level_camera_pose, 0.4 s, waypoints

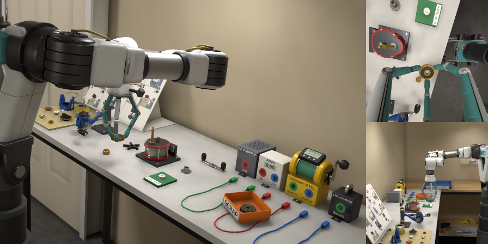R -161 613 1541, 0 100 0, -88 0 -47, 39, tips 0 -25 198, 23 13 198, -23 13 199. Base. Camera 715, 3 33 94, 100 -9 0
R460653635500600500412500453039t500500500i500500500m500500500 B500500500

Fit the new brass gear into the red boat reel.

R479639643500600500402500480025t500509498i489494496m512493496
